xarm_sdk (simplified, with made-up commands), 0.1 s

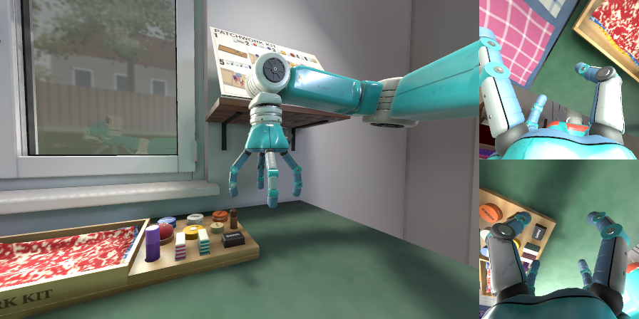R 372 -275 916, 0 0 -100, -82 57 0, 105, tips 0 -60 123, 59 0 123, 0 59 123, -59 0 123. L 441 250 969, 0 1 -100, 88 -47 0, 67, tips 0 40 124, 96 0 109, 0 -40 123, -96 0 109. Base. Head -36 2. Camera 152 -53 988, 81 -59 -4, -59 -81 0
right.set_servo_cartesian([372.5, -275.3, 915.6, -179.8, -0.1, -124.6])
right.set_gripper_position(707)
right.move_thumb(0.0, -59.5, 123.0)
right.move_index(59.1, 0.0, 123.1)
right.move_middle(0.0, 58.8, 123.4)
right.move_ring(-59.4, 0.0, 123.1)
left.set_servo_cartesian([440.6, 250.4, 968.5, 180.0, -0.4, 62.1])
left.set_gripper_position(448)
left.move_thumb(0.0, 39.9, 123.5)
left.move_index(95.9, 0.0, 108.8)
left.move_middle(0.0, -40.0, 123.3)
left.move_ring(-96.2, 0.0, 108.6)
base.move(0.0, 0.0, 0.0)
head.move(-35.9, 2.0)

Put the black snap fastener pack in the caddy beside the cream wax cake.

right.set_servo_cartesian([362.3, -287.1, 927.2, -179.9, -0.1, -128.6])
right.set_gripper_position(709)
right.move_thumb(0.0, -59.7, 122.9)
right.move_index(59.1, 0.0, 122.8)
right.move_middle(0.0, 59.2, 123.4)
right.move_ring(-59.7, 0.0, 123.0)
left.set_servo_cartesian([440.7, 250.5, 968.5, 180.0, -0.4, 62.1])
left.set_gripper_position(446)
left.move_thumb(0.0, 40.0, 123.5)
left.move_index(96.1, 0.0, 108.6)
left.move_middle(0.0, -40.1, 123.2)
left.move_ring(-95.8, 0.0, 108.4)
